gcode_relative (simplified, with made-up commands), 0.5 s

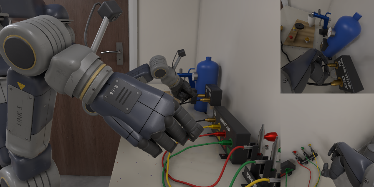R 480 -351 1022, 52 48 -71, 68 -73 0, 16, tips 17 25 106, 17 69 107, 6 43 74, -10 40 66, -21 40 59. L 644 212 896, 81 -14 -57, 5 -95 31, 0, tips 15 -41 105, 18 -59 108, 7 -45 63, -10 -43 56, -22 -42 51. Base. Camera 434 -664 1179, -3 96 -29, 100 4 0

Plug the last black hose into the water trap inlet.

T1 G91 G1 X-0.5 Y0.1 Z0.3 A0.0 B0.0 C0.0 S16.8
T2 G91 G1 X3.4 Y-3.4 Z2.0
